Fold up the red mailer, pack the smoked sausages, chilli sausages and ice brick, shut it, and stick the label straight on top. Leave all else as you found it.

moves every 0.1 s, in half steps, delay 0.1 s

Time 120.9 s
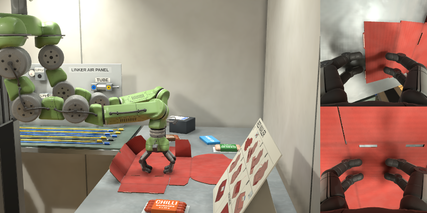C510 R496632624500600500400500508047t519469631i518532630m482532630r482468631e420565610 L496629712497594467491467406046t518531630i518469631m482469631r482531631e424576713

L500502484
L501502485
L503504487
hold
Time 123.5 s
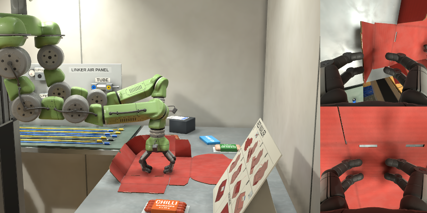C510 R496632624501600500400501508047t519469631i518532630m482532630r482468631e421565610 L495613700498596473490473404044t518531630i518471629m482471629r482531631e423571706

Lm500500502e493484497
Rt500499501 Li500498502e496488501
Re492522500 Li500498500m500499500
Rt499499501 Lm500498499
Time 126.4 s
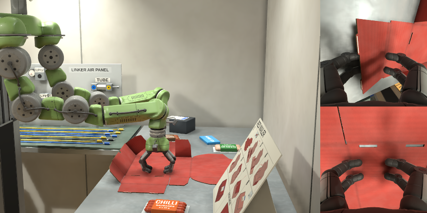C510 R496632624501600500400501508047t518469631i518532630m482532630r482468631e420565610 L495628707496590457491457410047t518531630i518468631m482468631r482531631e425575713

L506486507470500503500
Rt501499501 L503486503474500504500i500501500m500501500
L504486499
L503484493500500500500
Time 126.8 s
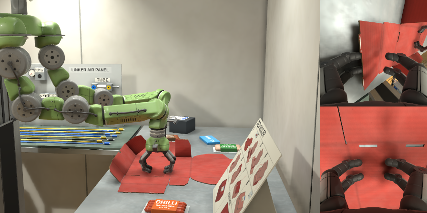C510 R496632624501600500400501508047t518469631i518532630m482532631r482468631e420565610 L496625708494579439492439421047t518531630i518469630m482468630r482531631e428571719

L501478485514500499500
Ri500497503 L501476477524500498500
Rr500499501 L501476471530500497500
Rt500499501 L500476465534500496500
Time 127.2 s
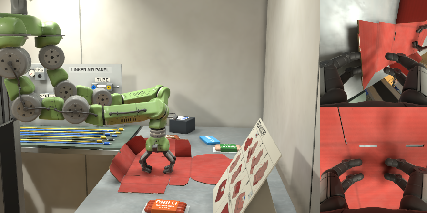C510 R496632624501600500400500508047t519469631i518532631m482532631r482468631e420565610 L495620706495584446491445417047t518531630i518468631m482468631r482531631e426571716

L499478461538500497500
Rt499498501 L499482459536500498500
L502490473522500499500i500500499
L504498489508500500500
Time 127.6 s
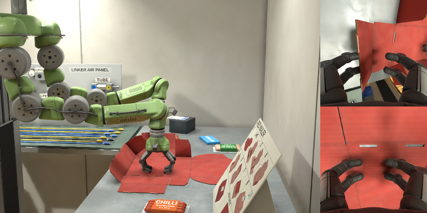C510 R496632624500600500400500508047t519469631i518532630m482532630r482468631e421565610 L495615699498595470490470405047t518531630i518468631m482468631r482531631e422571706

Lm500501499
Li500501500
Rt500499501
L506504515502500501500
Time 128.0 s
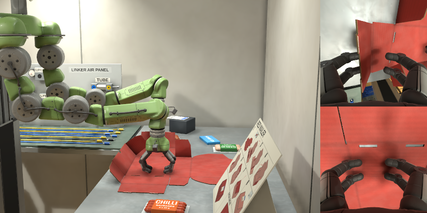C510 R496632624500600500400500508047t518469631i518532630m482532630r482468631e421565610 L495614698498596473490473404047t518531630i518468630m482468630r482531631e422571705

L510506549506500501500
L511516565508500500500m500501500
L510532559508500500500
Ri500498503 L507550539506500499500
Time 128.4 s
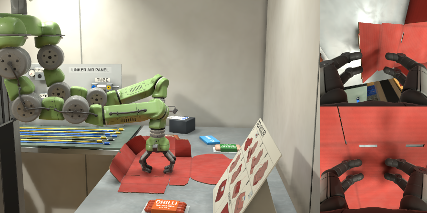C510 R496632624500600500400500508047t518469631i518532630m482532630r482468631e421565610 L496616707498597476491476403047t518531630i518469631m482469630r482531631e423570708

Rt501499501 L506564515
Rm500509505 L501560487
L499538459498500499500
L496518439496500499500
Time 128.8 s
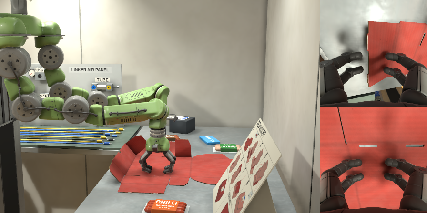C510 R496632624500600500400500508047t519469631i518532630m482532630r482468631e421565610 L496627711498598479490478403046t518531630i518469631m482469630r482531631e423574709

Rm500509505 L494508432494500499500
L494500433494500499500
L496492439493500497500
L499476451495498495500
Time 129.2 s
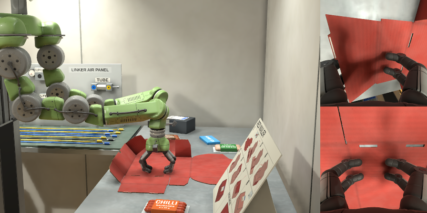C510 R496632624500600500400500508047t519469631i518532630m482532630r482469630e421565610 L494629698499597475490475404047t518531630i518469631m482469630r482531631e420578704

Rt499500501r500498501 L496466458497498495500m500503500
L495456462499498494500i500506499m500506500
L491450463499498494500i500507499m500507499
L488454458499498496500i500507499
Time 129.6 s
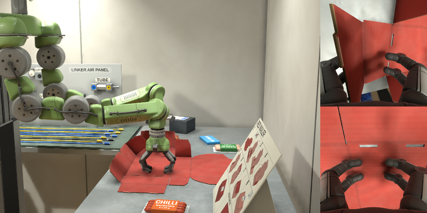C510 R496632624500600500400500508047t518469631i518532630m482532630r482469630e421565610 L494621690504596473490474404051t518531630i518464631m482464631r482531631e417578702

Rr500498502 L485458454498500499500i500507499m500508499
L484464448496500499500i500506499m500507500
L485470444m500506500
Rm500508506 L488476441
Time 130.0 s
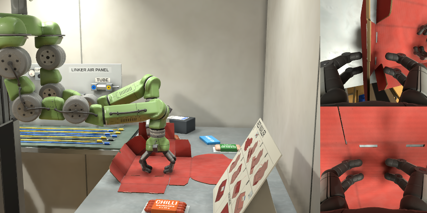C510 R496632624500600500400500508047t518469631i518532630m482532630r482469630e421565610 L490610680508596472490473404045t518531630i518471630m482470630r482531631e413576698

L492482438i500500501
L493488438i500497500
L495494437m500502499
Rt501499502 L497498451i500497500m500501499
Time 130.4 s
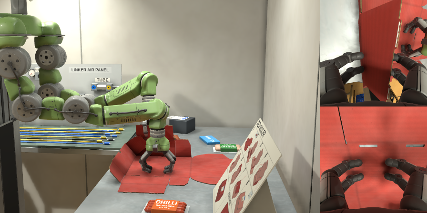C510 R496632624500600500400500508047t518469631i518532630m482532630r482469630e421565610 L488606667508596472490473404045t518531630i518471630m482471631r482531631e413576693

L500500475
Lm500499500
hold
L504504499
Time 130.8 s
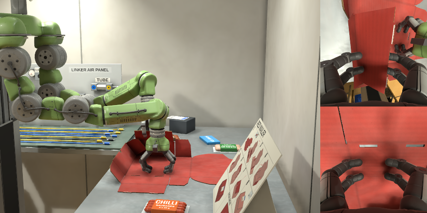C510 R496632624501600500400501508047t519470631i518532630m482532630r482469631e420565610 L487606662508596472490473404047t518531630i518469630m482470630r482531631e413576692

L501492498500494502500
Ri500497504r500497502 L497468497501484504500
Rm500508506 L493462496501476504500m500500501
Rt499498502 L488476495501470506500
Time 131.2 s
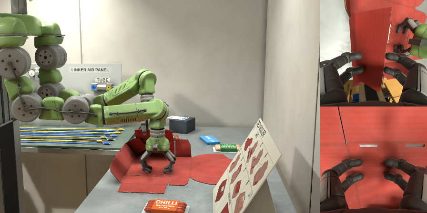C510 R496632624501600500400501508047t519470631i518532630m482532630r482469631e420565610 L487603662508596473496473404047t518531630i518469630m482469630r482531631e413574692

L486492493502466508500m500499500
Rt499498501 L486500495502464508500
Rr500498501 L486504495499466506500
Re492520500 L486506493499466506500e479500499
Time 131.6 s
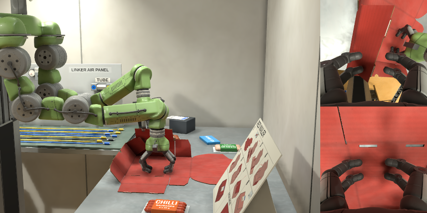C510 R496632624501600500400501508046t518469631i518531630m482532631r482468631e420565610 L483599661511596476520474406047t518531630i518469630m482468631r482531631e411574691

Ri500498503 L488504493501464506500e481498498
L488504495501464506500e483502498
Rt500498501e492522500 L486506495499466506500m500501500e481500498
L486504493499466506500e484502500
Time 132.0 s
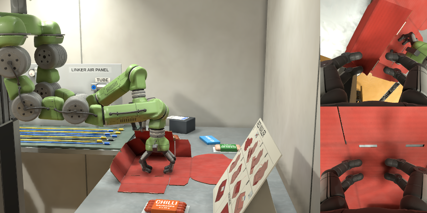C510 R496632624501600500400500508047t518469631i518531630m482532631r482468631e421565610 L479599660513597479548475416047t518531630i518469630m482468630r482531631e405575691

Rt501499501i500499503 L486506493499466506500e485508497
L488506495501466504500e485506497
Re490520500 L488504495501466504500e482498500
Rm500509505 L486504495499466504500e484502500
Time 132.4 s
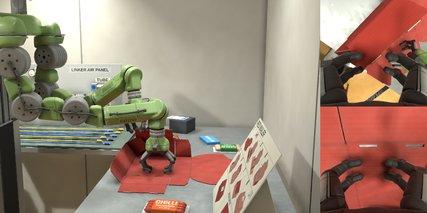C510 R496632624500600501400500508047t519469631i518531630m482532630r482468630e420566610 L475600659515597483569477431047t518531630i518469630m482469630r482531631e402575690

L486504495499466504500e482502500
Re490518500 L488506495499464504500i500500501e482500500
Re490520500 L488506495499464502500e482500500
Ri500499504r500499502 L486504493499466502500
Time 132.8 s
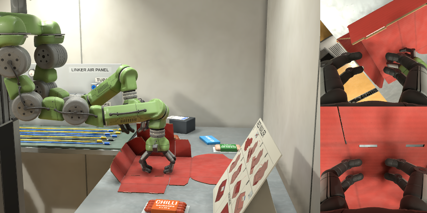C510 R496632624500600500400500508047t519469631i518532630m482532630r482468630e420566610 L472600658517598485584478449047t518532631i518468630m482469630r482531631e399576690

L486504495499466502500
L488504495499466502500
Rt499499502 L488504495499464502500
L488504495499464502500
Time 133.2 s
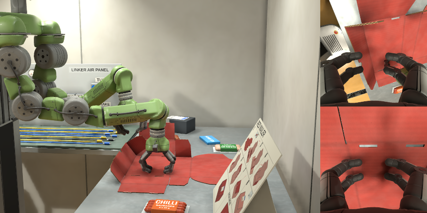C510 R496632624501600501400500508047t519469631i518532630m482532630r482468630e420566610 L468600657519598489595479477047t518532630i518469631m482469630r482531631e395578690

L490504494499474502500
L497504497498488500500
hold
hold
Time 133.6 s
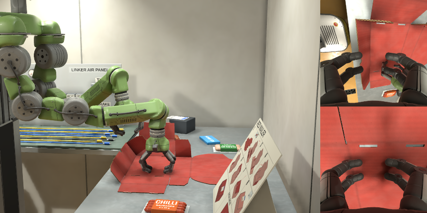C510 R496632624501600500400501508047t518469631i518532630m482532630r482469631e420567610 L466601657521597491597479492047t518532630i518469631m482469630r482531631e393579690

Rt500498501 Lm500499500r500501500
Lt500505505i500495505m500495505r500505505
Rt501498501 Lt500516514i500482514m500482514r500518514
Ri500500503 Lt500532516i500467515m500467516r500533516
Ri500500503 Lt500534510i500464509m500464510r500536510
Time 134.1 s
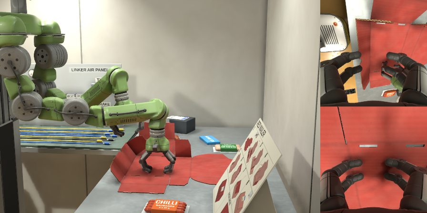C510 R496632624501600500400501508047t518469631i518532630m482532630r482468631e420567610 L466601657521597491597479492069t518542641i518457641m482457640r482543640e394579690

Ri500500504 Lt500525503i500476503m500476503r500524503
Rr500498501 Lt500513500i500489500m500489500r500511500
Lt500505499i500497500m500497500r500503500
hold
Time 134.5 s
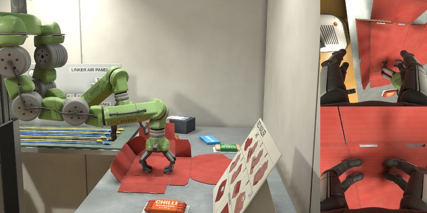C510 R496632624501600501400501508047t519469631i518532630m482532630r482469631e420567610 L466601657521597491597479492126t518574647i518426647m482426647r482574647e394579690

Rt499499501 L504508499501500504500
L506542499506500515500
L508576498510502524500
L512588497511502528500
